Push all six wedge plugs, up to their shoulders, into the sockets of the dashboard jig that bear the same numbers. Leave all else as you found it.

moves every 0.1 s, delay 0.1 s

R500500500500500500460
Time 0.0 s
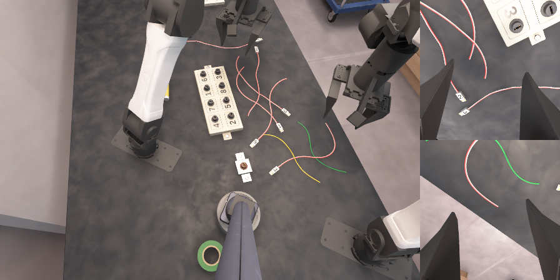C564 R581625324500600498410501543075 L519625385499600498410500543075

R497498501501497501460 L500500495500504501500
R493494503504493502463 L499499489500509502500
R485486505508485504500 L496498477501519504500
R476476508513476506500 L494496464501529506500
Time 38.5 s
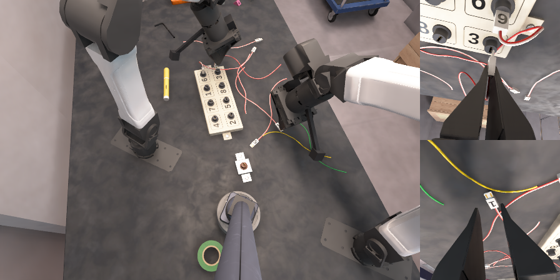C564 R552642330487594531407499464024 L508636382545589510474502597006

L504497498505502494500
L502497500503501497500
L500499500
hold
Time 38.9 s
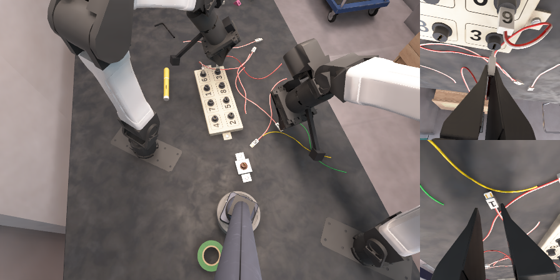C564 R552642330487594531407499464024 L509636382552584514476498597006

hold
L499503500500500499500
L499507500499500500500
L499509499
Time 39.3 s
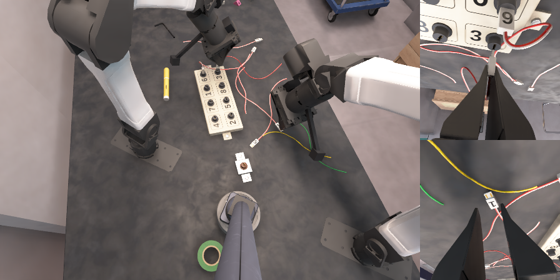C564 R552642330487594531407499464024 L509636382552584514476498597006

L499509499
L499508499
hold
hold
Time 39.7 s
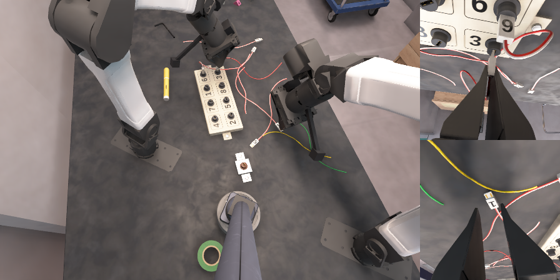C564 R552642330487594531407499464024 L509638382552584514476498597006

L500500500497499501500
L501495501496498503500
L502495502496498507500
L502496504497499510500
L502498502498500508500
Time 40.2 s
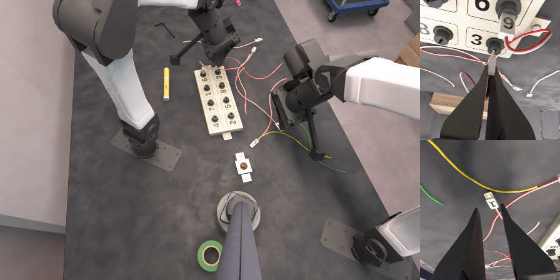C564 R552642330487594531407499464024 L509637381549586512474501597006

L502499501
hold
hold
hold
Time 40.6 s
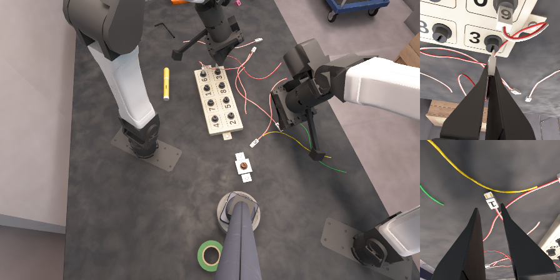C564 R552642330487594531407499464024 L509636382542590510474501597006

hold
L501503499500500500500
L502506498500501499500
L501510498
L500512497499501501500
hold
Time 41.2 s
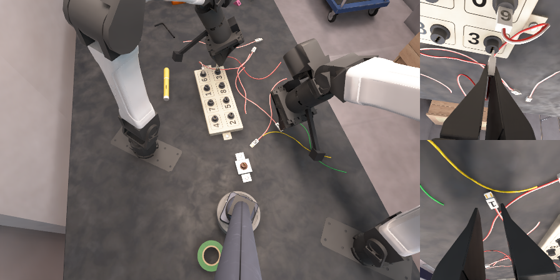C564 R552642330487594531407499464024 L509638382543590511474500597006

hold
L500506498
hold
L502507498498501501500
L504507497498501500500
L506506498
L506507498498501499500
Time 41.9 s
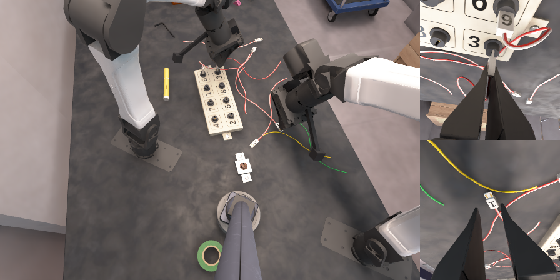C564 R552642330487594531407499464024 L510638382543590511475501597006

L501507496498501495500
L496509493498500492500
L491514487497500491500
L485519482495499494500
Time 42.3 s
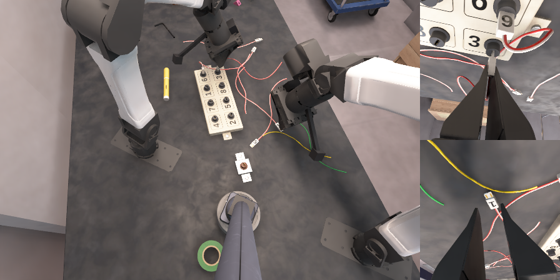C564 R552642330487594531407499464024 L509639382547587512474501597006

L485521481
L486521481
L486521481
hold
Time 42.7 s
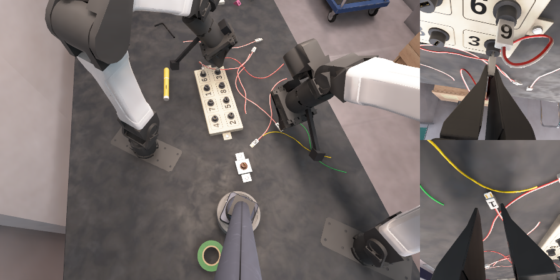C564 R552642330487594531407499464024 L509638382556581515474500597006

hold
L479529475487499510500
L473537468484499513500
L470540464482499515500
L467541461481498516500
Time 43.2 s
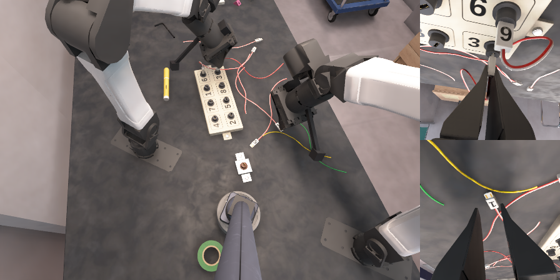C564 R552642330487594531407499464024 L508639382556581515474500597006

L465543458480498517500
L463545456478498519500
L461543454
L459545452477497520500
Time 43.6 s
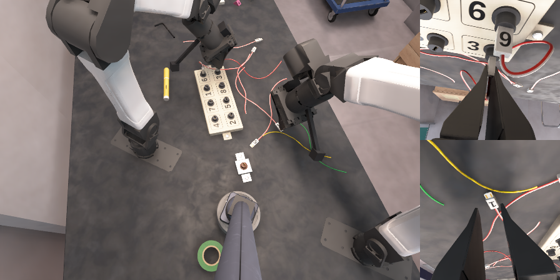C564 R552642330487594531407499464024 L508640382556582514474501597006

L458546450476497521500
L457547449475497522500
hold
hold
L475529470485499512500
L492512488494500504500
L501501499499500499500
L506492506503500496500
L508490507503501495500
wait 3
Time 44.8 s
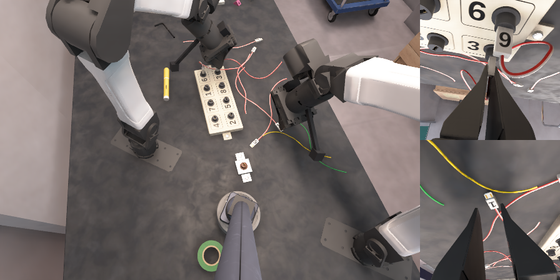C564 R552642330487594531407499464024 L509639382558580514475501597006

R507502494497495496492 L506494505503500497514
R513500489494488494500 L504496503502500498500
R519499483488480491500 L501498502501500499500
R523498482485475490500 L499500500500500500500
R521500486486477492500 L497496499
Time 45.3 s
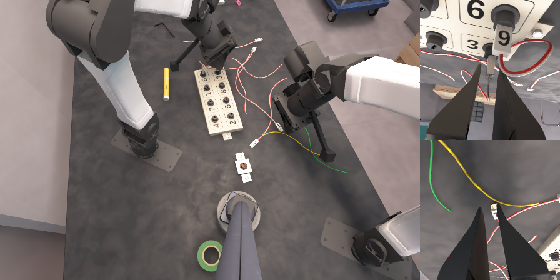C564 R557642325490597522413502451016 L509639383558580515475500597020

R515501490488483495500 L494490498
R507502495493491498500 L490480498
L487470500
L486460501
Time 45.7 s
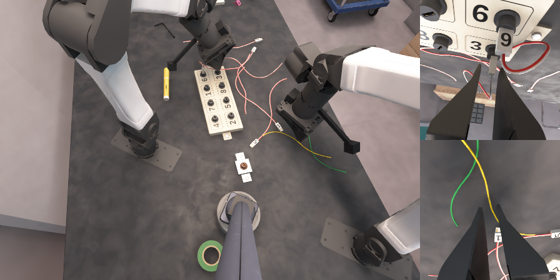C564 R563642321495600505427500431016 L506637381557581513475502597020

L487456500
L490460499
L493469498
L496481499
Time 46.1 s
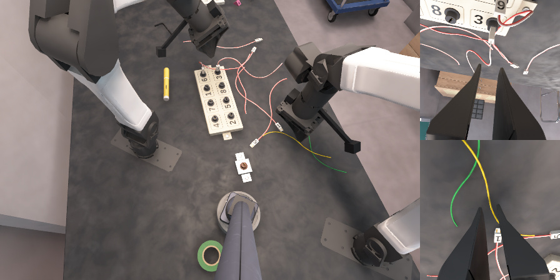C564 R563642321495600505428500431016 L501623381557581514475501597020

L498490500
L500494501502501498500
hold
hold
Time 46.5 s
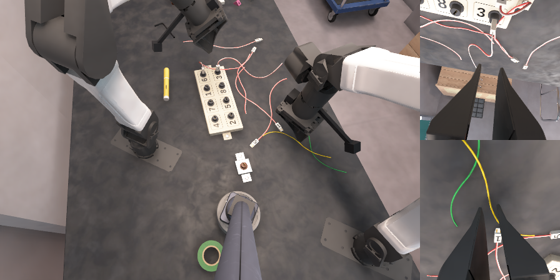C564 R563642321495600505428500431016 L500620381558581514475501597020

R500508500499500500500
R501515500499501500500
R501519499
R502518498
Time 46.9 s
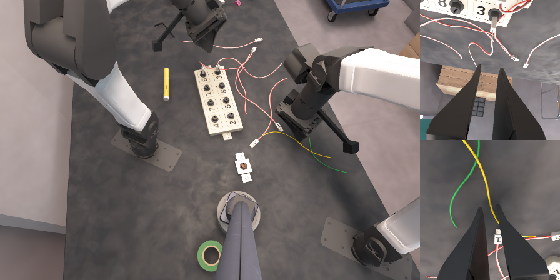C564 R563644321495600505428500431016 L500620381558580514475501597020

R502515498
R501512498498500499500
R501511498
R501510498
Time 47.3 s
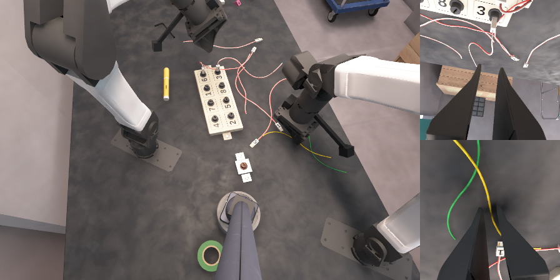C564 R563648321495600505428500431016 L500620381558580514475501597020

R501509498
hold
hold
R501509498498500500484
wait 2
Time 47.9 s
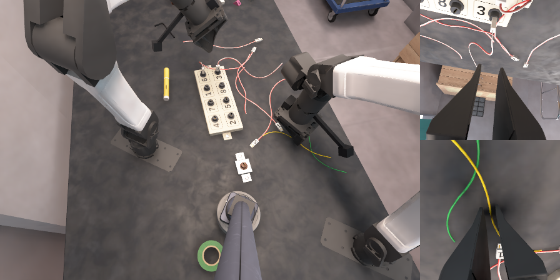C564 R563649321495600504427499431003 L500620381558580514475501597020

R501509498
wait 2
R501508498
R501505497
R500500497499500500500
R500491497500500500500
R500485497
R498481499502501501500
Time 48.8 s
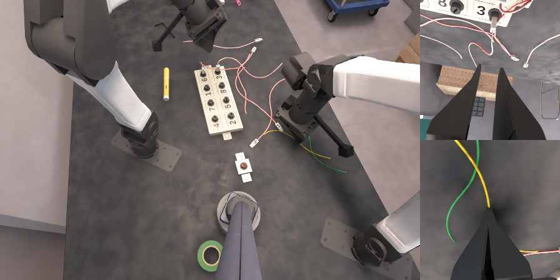C564 R563649320496600503428499431000 L500620381558580514475501597020

R497483502
hold
R497493502
hold
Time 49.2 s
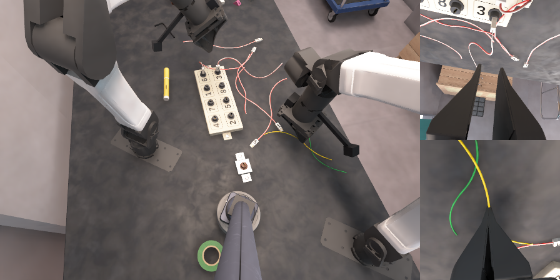C564 R563644319495600504427499431000 L500620381558580514475501597020

hold
hold
R496496497501505500500
R495498491501512500500
R493502482501521500500
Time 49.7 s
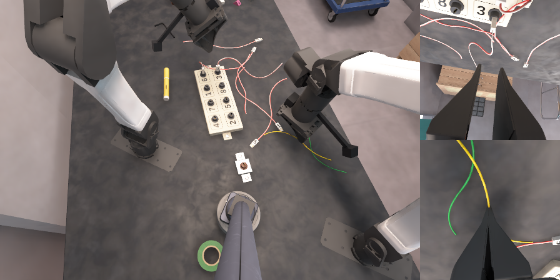C564 R563644319495600504426499433000 L500620381558580514475501597020

R494507475500527500500
R494511476500524500500
R496512484501518499500
R497510492501510499500
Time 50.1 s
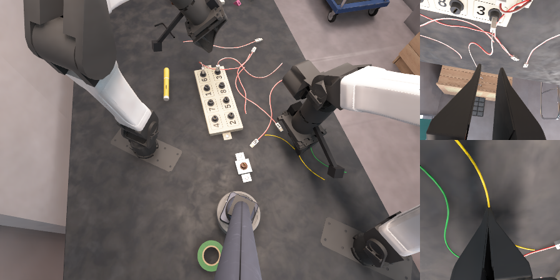C564 R560647311497600505408499461000 L500620381558580514475501597020

R499507497
hold
R500505499
hold
hold
R500500500500500500500
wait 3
R499500501500500500520
hold
